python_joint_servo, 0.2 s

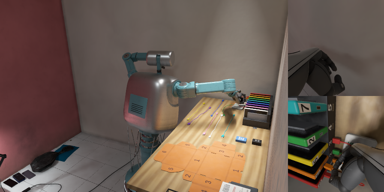R joints 120 57 -125 94 -144 50 91, 706 -454 86, 92 -40 0, 0 0 -100, 0, tips 17 39 107, 20 52 109, 7 44 74. L joints 151 57 -102 135 -104 105 -29, 505 271 283, 58 -21 -79, -34 -94 0, 5, tips 18 -32 106, 18 -62 108, 6 -43 74. Torso joints 154. Base. Camera -1181 -1152 804, 66 67 -34, 70 -72 -5
right.servo_j([2.096, 0.993, -2.179, 1.641, -2.517, 0.874, 1.594])
right.gripper.move(0.000)
right.move_thumb(0.017, 0.039, 0.107)
right.move_index(0.020, 0.052, 0.109)
right.move_middle(0.007, 0.044, 0.074)
left.servo_j([2.643, 1.002, -1.773, 2.348, -1.819, 1.827, -0.509])
left.gripper.move(0.005)
left.move_thumb(0.018, -0.032, 0.106)
left.move_index(0.018, -0.062, 0.108)
left.move_middle(0.006, -0.043, 0.074)
torso.move(0.154)
base.move(0.000, 0.000, 0.000)

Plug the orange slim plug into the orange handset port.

right.servo_j([2.097, 0.993, -2.180, 1.639, -2.516, 0.873, 1.592])
right.move_thumb(0.021, 0.062, 0.090)
right.move_index(0.025, 0.030, 0.090)
right.move_middle(0.007, 0.044, 0.071)
left.gripper.move(0.006)
left.move_thumb(0.018, -0.033, 0.107)
left.move_index(0.018, -0.063, 0.107)
left.move_middle(0.006, -0.043, 0.073)
